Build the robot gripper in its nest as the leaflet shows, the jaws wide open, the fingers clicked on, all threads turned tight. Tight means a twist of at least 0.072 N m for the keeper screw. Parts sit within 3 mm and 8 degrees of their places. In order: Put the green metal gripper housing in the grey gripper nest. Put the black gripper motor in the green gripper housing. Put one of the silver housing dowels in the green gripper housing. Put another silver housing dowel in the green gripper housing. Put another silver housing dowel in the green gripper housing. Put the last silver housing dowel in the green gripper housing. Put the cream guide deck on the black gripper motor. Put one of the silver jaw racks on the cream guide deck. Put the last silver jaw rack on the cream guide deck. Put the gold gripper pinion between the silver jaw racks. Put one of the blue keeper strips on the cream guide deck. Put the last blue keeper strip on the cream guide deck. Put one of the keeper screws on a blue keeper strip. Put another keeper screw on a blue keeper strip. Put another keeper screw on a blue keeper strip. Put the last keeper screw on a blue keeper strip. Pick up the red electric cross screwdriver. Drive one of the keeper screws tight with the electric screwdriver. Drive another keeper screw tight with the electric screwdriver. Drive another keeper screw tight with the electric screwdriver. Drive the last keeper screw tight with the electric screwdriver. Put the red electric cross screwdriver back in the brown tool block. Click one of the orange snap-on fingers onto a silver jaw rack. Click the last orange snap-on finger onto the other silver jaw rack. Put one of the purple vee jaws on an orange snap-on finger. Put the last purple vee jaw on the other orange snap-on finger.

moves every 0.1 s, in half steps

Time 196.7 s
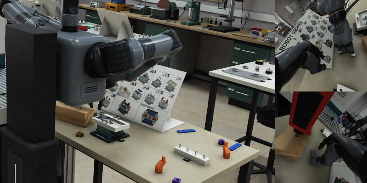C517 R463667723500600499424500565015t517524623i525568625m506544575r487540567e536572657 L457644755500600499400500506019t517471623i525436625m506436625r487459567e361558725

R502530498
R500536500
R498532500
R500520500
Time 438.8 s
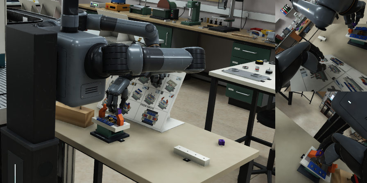C517 R491649668502600499437500422020t516526623i525563625m506563625r486543556e557580628 L529631725500600499455501589019t517471623i525436625m506436625r487459567e435570744

Rt500498500i500502500m500502500
Rt500498500i500503500m500503500
Rt500497500i500503500m500503500
Rt500495500i501506500m500507500r500498504
Rt500497500r500497506
Rt500499500r500498507
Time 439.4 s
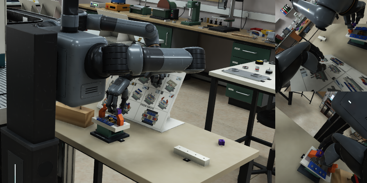C517 R491649668502600499437500422031t516522623i526569625m506569625r487541560e557580628 L529631725500600499455501589019t517471623i525436625m506436625r487459567e435570744

Ri500502500r500499506
R500496500r500500504
R500488500r500500503
R500480498
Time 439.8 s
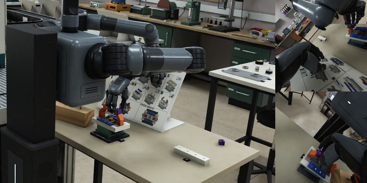C517 R491648668502600499437500422032t516523623i526571625m506571625r487540566e557580628 L529631725500600499455501589019t517471623i525436625m506436625r487459567e435570744

R500474498
R500470500
R500470500
R500478500
